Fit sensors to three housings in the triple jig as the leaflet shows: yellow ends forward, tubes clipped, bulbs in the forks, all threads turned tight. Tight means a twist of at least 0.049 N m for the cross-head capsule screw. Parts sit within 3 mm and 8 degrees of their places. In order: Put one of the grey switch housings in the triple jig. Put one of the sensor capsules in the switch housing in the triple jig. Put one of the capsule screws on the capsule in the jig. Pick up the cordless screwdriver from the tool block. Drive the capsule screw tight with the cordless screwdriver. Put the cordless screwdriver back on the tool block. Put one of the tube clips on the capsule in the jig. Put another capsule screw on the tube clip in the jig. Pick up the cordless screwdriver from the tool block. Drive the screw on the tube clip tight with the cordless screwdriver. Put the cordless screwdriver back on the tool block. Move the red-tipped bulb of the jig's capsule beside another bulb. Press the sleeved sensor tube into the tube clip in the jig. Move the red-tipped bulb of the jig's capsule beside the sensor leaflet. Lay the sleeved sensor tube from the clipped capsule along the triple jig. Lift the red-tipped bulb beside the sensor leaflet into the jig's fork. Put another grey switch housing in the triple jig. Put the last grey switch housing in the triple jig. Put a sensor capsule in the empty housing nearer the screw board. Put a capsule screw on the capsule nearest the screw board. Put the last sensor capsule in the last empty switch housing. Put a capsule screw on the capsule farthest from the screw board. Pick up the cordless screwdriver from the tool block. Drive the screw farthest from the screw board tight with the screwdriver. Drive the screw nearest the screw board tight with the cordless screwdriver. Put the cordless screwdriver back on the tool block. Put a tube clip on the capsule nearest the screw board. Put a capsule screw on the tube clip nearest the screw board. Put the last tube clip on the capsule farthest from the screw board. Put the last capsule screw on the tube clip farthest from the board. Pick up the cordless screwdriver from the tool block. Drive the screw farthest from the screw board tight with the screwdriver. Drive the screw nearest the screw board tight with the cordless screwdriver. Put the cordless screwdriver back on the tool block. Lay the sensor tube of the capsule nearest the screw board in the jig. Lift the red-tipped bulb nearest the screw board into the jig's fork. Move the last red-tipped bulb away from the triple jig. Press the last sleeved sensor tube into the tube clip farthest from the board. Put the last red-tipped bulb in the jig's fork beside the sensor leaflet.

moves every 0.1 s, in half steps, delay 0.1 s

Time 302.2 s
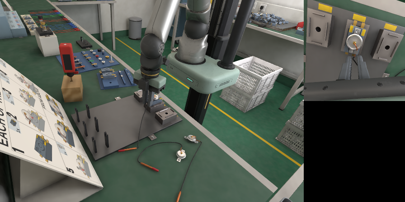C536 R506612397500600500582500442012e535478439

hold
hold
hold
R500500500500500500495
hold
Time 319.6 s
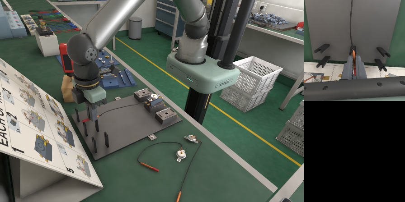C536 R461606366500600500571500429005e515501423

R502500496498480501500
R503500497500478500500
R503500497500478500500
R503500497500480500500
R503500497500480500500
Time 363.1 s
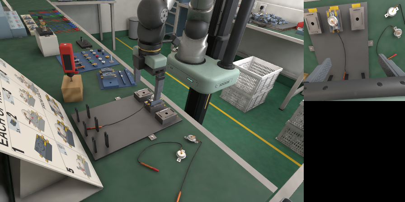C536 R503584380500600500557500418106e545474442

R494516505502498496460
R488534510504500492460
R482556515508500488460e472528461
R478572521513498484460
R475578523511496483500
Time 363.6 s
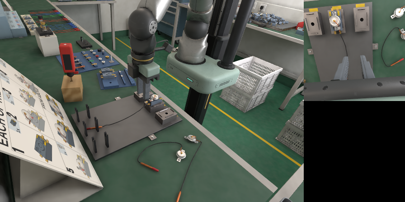C536 R500593383507600505558500418014e541477437

R475574523510498484500
R483558517510498487500
R491544511506498492500
R499536508502500496500
R505534506
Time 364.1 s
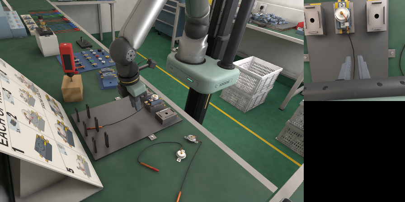C536 R496610388519597514560500420014e529489426

R507530505
R505522503
R501514502
hold
R500502500
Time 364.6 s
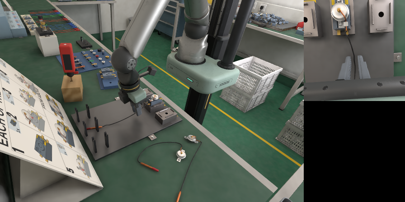C536 R497616389520597514559500419014e527492424

R500500500500500500486
hold
hold
hold
hold
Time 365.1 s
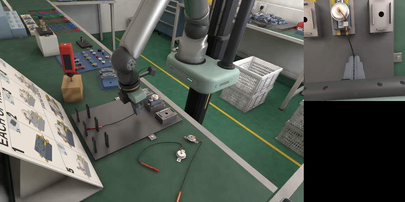C536 R497616389520597514559500419000e527492424

hold
R495500504497506503500
R491500508493514504500
R486500512490518506500
R483500511490518506500
R488498507491510502500
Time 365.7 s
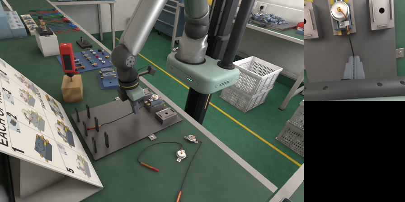C536 R495616390518598508552497415000e527490427

R493498504494500499500
R496498498498490494500
R499498496499482490500
R499500496502480490500
R500498497502478490500
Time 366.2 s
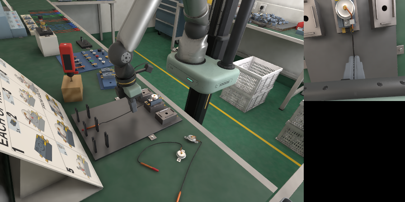C536 R493616391521598504554492416000e523489429

R500496497504476492500
R499492496506476495500
R499492496506480495500
R499494498505484496500
R497498500
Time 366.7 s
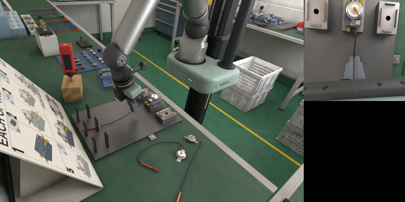C536 R494614390526596513569491429000e521492427

hold
R498500501501504502500
R497500503501512502500
R498502504501516504500
R498502504501518504500
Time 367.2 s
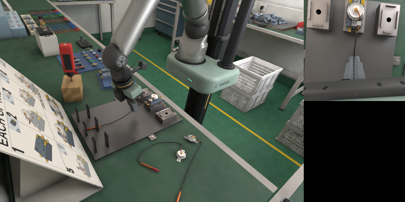C536 R494614390527595514569492428000e521493427

R501500504503520503500
R499502506503520503500
R499502506501520502500
R499502506501520502500
R501502507503520503500
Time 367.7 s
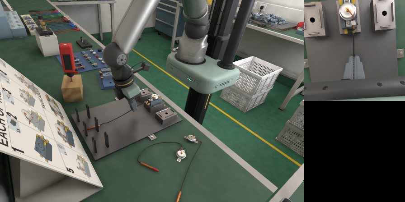C536 R493615392526596511554495416000e523491427

R502502506503520503500
R499502506501516502500
R498502504501512502500
hold
R500500500500502500500
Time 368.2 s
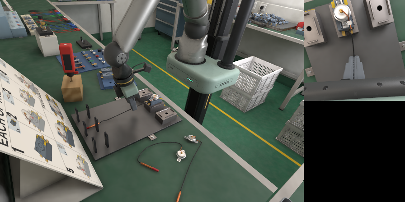C536 R493615393525596508540497408000e523491428

hold
hold
hold
R500500500500500500512
hold
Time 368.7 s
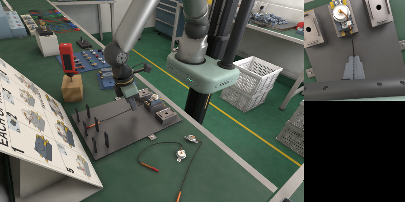C536 R493615393525596508539497408000e523491428

hold
hold
R500498500
R500492500
R497486500
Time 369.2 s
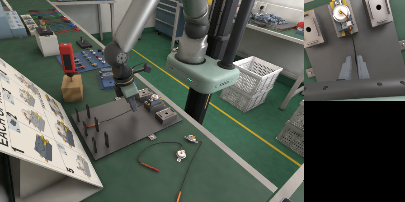C536 R493615393525596508539497408012e523491428

R494482499
R494474499500498503540
R499466498498494507540
R503452500495490512540
R505434503493484519540e555452535
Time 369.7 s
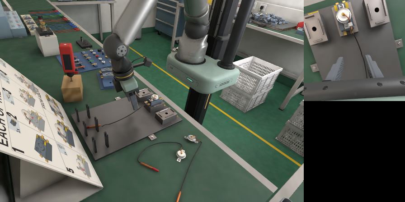C536 R492609393523597508541498409052e526487431

R507422502492482522540
R507422499492482522518
R503434500491484518500
R503450500493488514500
R502472499496494508500
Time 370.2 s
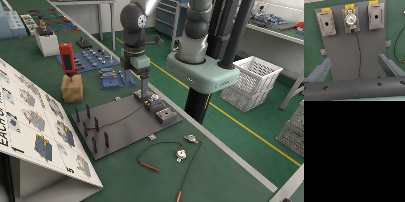C536 R494589393504600501555499416106e540474444

R501490502
hold
R500500500
hold
R507500489
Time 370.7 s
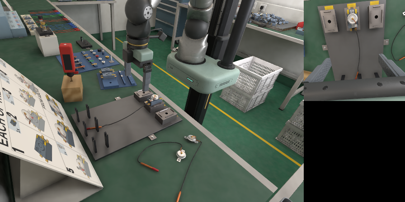C536 R494585393500600500557500418106e542472447

R519498473
R531494453
R543490436
R544492434
R534494451
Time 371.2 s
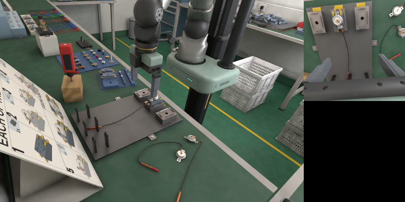C536 R502584382500600500557500418106e545473443

R520496471
R508498488
hold
hold
R482508500500502500460
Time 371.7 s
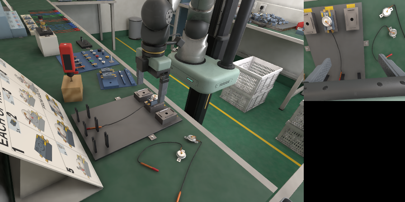C536 R506583376500600500557500418106e546474440

R461518496500506500460
R437530493500512500460
R421534490500516500460
R413538489500518500460
R412540488498518501483
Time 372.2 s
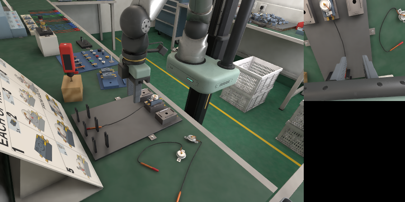C536 R491590375500600500548500413024e539480433

R412540488498518501500
R413538489500518500500
R414538488500518500500
R419536490498516501500
R437528493498512501500
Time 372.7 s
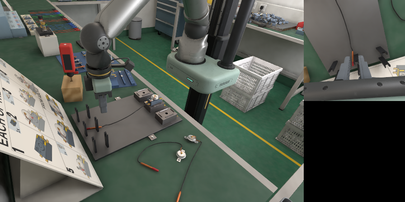C536 R467601371501600500533500406018e525494423

R459518495498508501500
R480510498
hold
R500500500500500500500
hold
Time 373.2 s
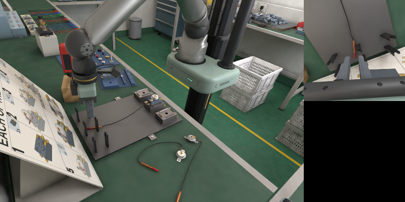C536 R459605370500600500528500404018e518500421

hold
R494510499
R490524498500502500500
R493538498
R499542498
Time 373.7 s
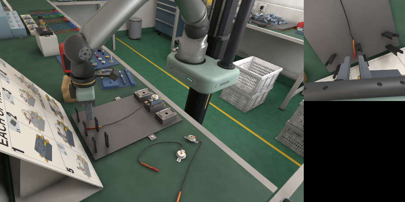C536 R457608370500600500527500404018e517502420

R500546500
R500544500
R500540500
R502530499
R500518500
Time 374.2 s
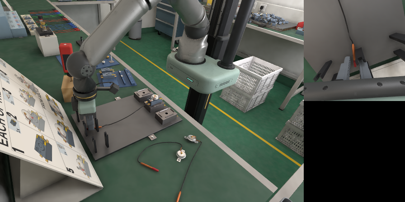C536 R457620370500600500527500404018e514508417

R500506500
hold
R500500500500500500496
R500500500
R500500500500500500496
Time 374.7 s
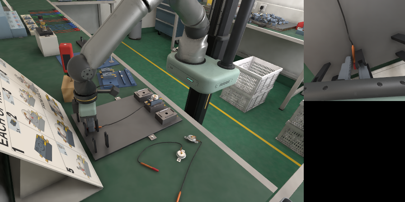C536 R457621370500600500527500404014e514510416

hold
R500500500500500500497
hold
hold
hold
R500500500500500500497
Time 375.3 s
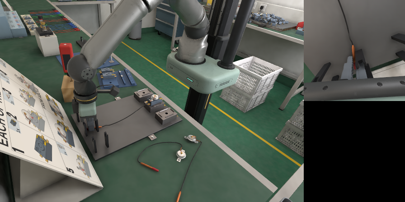C536 R457621370500600500527500404006e514510416

R500494500
R500476500502500496500e506494501
R500458500502500490509
R500446500503500487500
R500442500502500490500
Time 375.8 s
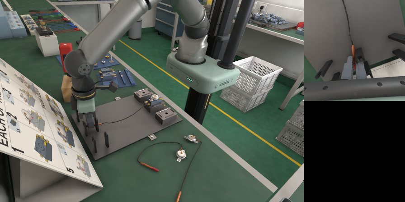C536 R457616370504600501527500404006e514508417

R500454500502500493500
R500468500
R500480497500494500500
R503490495500486500500
R504498489500476500500
